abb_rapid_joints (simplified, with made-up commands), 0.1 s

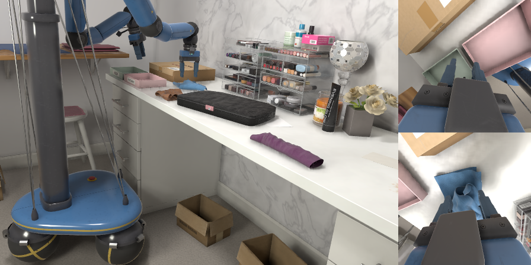R joints -28 35 58 0 -93 -50, 573 42 813, 0 0 -100, 98 -21 0, 63. L joints 12 -9 129 3 -105 -56, 406 273 880, 26 0 -97, -68 -71 -18, 40. Torso joints 672. Base. Camera -353 -1533 1126, 51 80 -32, 85 -52 6
T_ROB_R: MoveAbsJ [-27.6,34.5,58.1,0.0,-92.5,-50.2], v10, fine, tool0;
T_ROB_R: g_MoveTo 62.5;
T_ROB_L: MoveAbsJ [12.0,-9.0,128.5,3.1,-104.8,-55.8], v10, fine, tool0;
T_ROB_L: g_MoveTo 40.3;
Set_torso [671.9];
Set_base [0.0,0.0,0.0];

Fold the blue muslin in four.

T_ROB_R: MoveAbsJ [-27.5,34.8,55.2,0.0,-89.8,-53.5], v150, fine, tool0;
